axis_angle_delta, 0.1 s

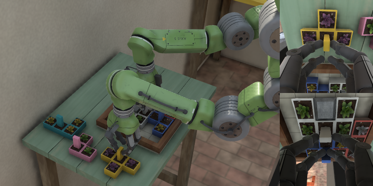R 422 31 74, -16 3 -99, -19 -98 0, 23, tips 19 -20 146, 18 18 146, -18 8 146, -18 -9 146. L 448 234 65, 0 0 -100, 98 -21 0, 9, tips 18 13 147, 18 -13 147, -18 -11 147, -18 11 147. Base. Camera 162 1021 1005, 22 -73 -65, -95 -31 3

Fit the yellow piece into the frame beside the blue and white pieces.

right position: 0.3 -0.7 2.6; rotation: 0.00 -1.00 0.00 0.2; gripper: 4.1; thumb: 0.0 -0.9 0.0; index: 0.0 0.9 0.0; middle: 0.0 1.9 0.0; ring: 0.0 -1.7 0.0
left position: 0.0 0.0 -0.1; gripper: 1.0; thumb: 0.0 0.2 0.0; index: 0.0 0.0 -0.1; middle: 0.0 0.6 0.0; ring: 0.0 -0.6 0.0
base: 0.0 0.0 0.0
